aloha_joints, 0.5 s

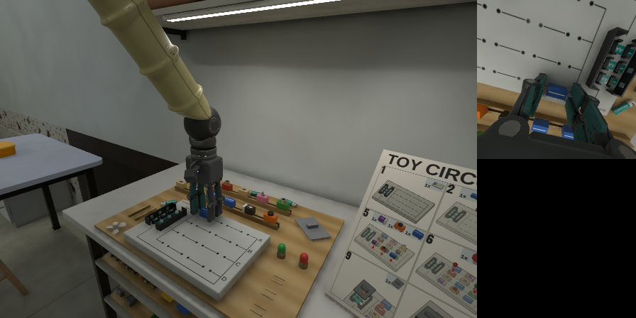R joints 131 5 -20 96 20 -37 -6, 754 -446 858, 0 0 -100, 46 89 0, 46. Torso joints 595. Camera 197 -602 1213, 93 12 -35, 13 -99 1
[2.280, 0.093, -0.351, 1.682, 0.340, -0.642, -0.098, 0.41, 0.595]

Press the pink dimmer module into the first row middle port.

[2.339, 0.080, -0.381, 1.659, 0.323, -0.729, -0.091, 0.41, 0.596]
